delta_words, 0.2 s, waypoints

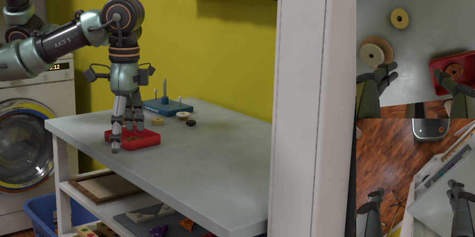R -103 344 1127, 0 100 0, 17 0 98, 126, tips 0 -75 146, 12 74 147, -12 74 147. L -145 443 1679, 0 100 0, 36 0 -93, 74, tips 0 46 146, 12 -45 147, -12 -45 147. Base. Camera 503, 0 27 96, 100 0 0

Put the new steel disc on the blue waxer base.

R right 0 tipaway 0 L left 10 up 1 away 53 tipaway 0 open 1t500499500i500500500m500499500 B500500500
